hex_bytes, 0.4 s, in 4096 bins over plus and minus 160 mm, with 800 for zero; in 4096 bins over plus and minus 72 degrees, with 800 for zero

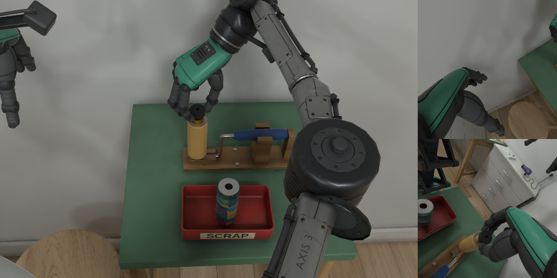R -3 550 549, 0 100 1, -90 1 -44, 23, tips 15 28 124, 24 65 125, 7 66 125, -10 40 63, -21 39 57. L -261 413 446, 0 100 0, 13 0 -99, 96, tips 15 12 123, 21 -106 124, 4 -106 125, -13 -107 122, -28 -104 102. Base. Camera 708, 2 75 66, 100 -3 0

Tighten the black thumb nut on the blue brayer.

7EA7E580580B80CCB6EB98008128027FC7EE7F68017EC7FD8027FE7D78038097DD800800800800800800000800800800800800800800800800800800800800800800800800800
